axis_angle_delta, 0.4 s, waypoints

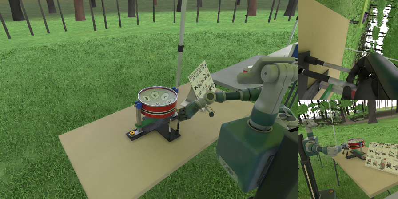R 492 83 151, 58 62 -53, -73 69 2, 1, tips 18 34 106, 19 55 108, 7 44 66, -10 42 58, -22 41 53. Base. Camera -294 533 822, 81 -28 -52, -33 -94 -1

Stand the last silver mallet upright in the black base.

position: 0.1 0.0 -0.3; rotation: 0.99 0.10 0.03 0.8; gripper: 0.0; thumb: 0.0 0.2 -0.2; index: 0.1 -0.4 -0.3; middle: 0.0 0.0 0.1; ring: 0.0 0.0 0.0; little: 0.1 0.0 0.1
base: 0.0 0.0 0.0
